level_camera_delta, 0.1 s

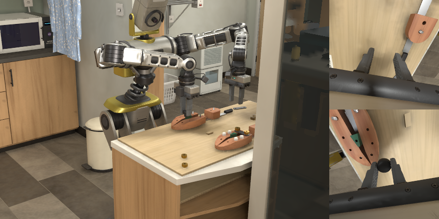R 92 612 1720, 0 100 0, 59 0 -80, 28. L 325 609 1873, -1 100 0, -63 0 78, 44. Base. Camera 712, 0 33 94, 100 -1 0

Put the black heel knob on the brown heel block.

R537500553500498500472 L552497522500500500500 B500500500
